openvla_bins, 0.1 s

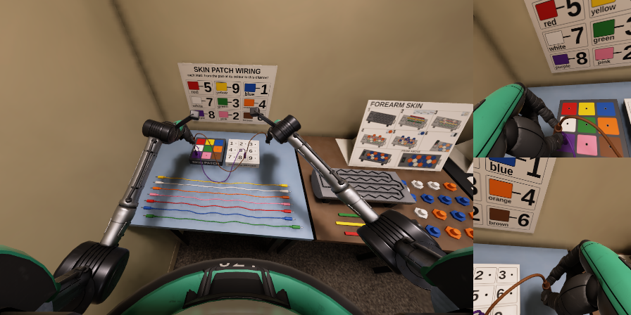R 132 -77 649, -22 42 88, 53 -71 47, 0, tips 14 36 124, 16 58 126, 7 45 65, -10 42 58, -21 41 53. L -181 -73 645, 28 43 86, 39 76 -51, 0, tips 14 -36 124, 16 -58 125, 7 -44 65, -10 -42 58, -21 -41 53. Base. Head 0 49. Camera 617, 0 -64 -77

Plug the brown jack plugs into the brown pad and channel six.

122 123 135 136 116 146 0 128 129 127 128 127 127 128 128 128 128 128 127 128 128 128 142 126 132 133 140 109 0 128 128 128 128 128 128 128 128 128 128 128 128 128 128 128 128 128 128 128 128
